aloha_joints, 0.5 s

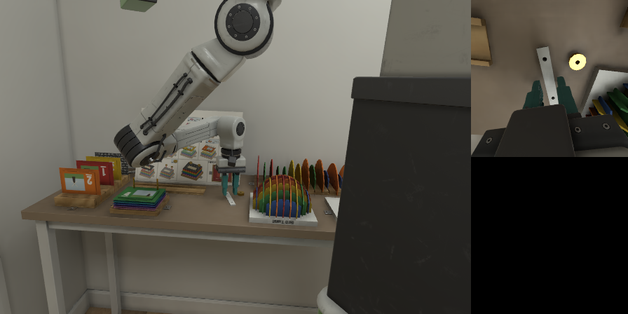R joints -53 46 107 116 -44 -97 -50, 610 -132 3, 0 0 -100, -27 -96 0, 26. Torso joints 489. Base. Camera -217 330 372, 84 -49 -25, -49 -87 4
[-0.930, 0.796, 1.860, 2.021, -0.760, -1.692, -0.880, 0.28, 0.489, 0.000, 0.000, 0.000]

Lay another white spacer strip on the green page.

[-0.941, 0.784, 1.890, 1.982, -0.736, -1.650, -0.863, 0.11, 0.489, 0.000, 0.000, 0.000]
